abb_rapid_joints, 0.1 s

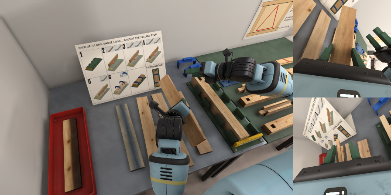R joints 59 18 -57 106 18 -66 -95, 547 17 204, 71 43 -55, -1 -79 -62, 40. L joints 12 15 -12 127 32 -64 40, 448 125 138, 68 -53 -51, -2 -70 71, 57. Torso joints 494. Base. Camera 97 390 699, 60 -22 -77, -33 -94 1
T_ROB_R: MoveAbsJ [58.5,18.2,-57.0,106.5,18.1,-65.9,-95.4], vmax, fine, tool0;
T_ROB_R: g_MoveTo 40.2;
T_ROB_L: MoveAbsJ [11.8,14.6,-12.3,126.7,32.1,-63.6,39.8], vmax, fine, tool0;
T_ROB_L: g_MoveTo 57.1;
Set_torso [493.5];
Set_base [0.0,0.0,0.0];

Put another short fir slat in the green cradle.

T_ROB_L: MoveAbsJ [11.2,9.1,-15.2,125.0,29.6,-60.2,41.7], vmax, fine, tool0;
T_ROB_L: g_MoveTo 47.6;
